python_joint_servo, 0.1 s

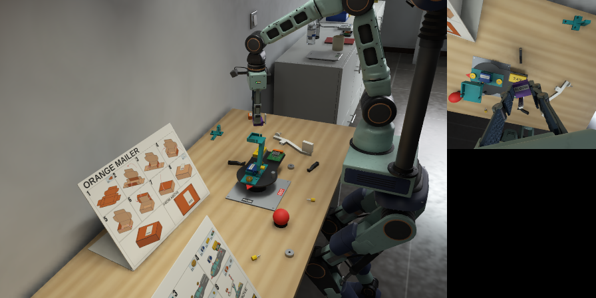R joints -12 11 -7 110 1 59 -25, 452 37 228, 1 -1 -100, 48 -88 1, 39. Torso joints 287. Base. Camera -34 1288 865, 39 -77 -50, -90 -43 -4
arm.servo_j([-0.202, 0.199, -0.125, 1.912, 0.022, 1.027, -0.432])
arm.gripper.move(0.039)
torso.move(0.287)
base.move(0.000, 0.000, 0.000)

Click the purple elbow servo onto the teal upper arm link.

arm.servo_j([-0.307, 0.155, -0.096, 1.881, 0.018, 1.112, -0.104])
arm.gripper.move(0.000)
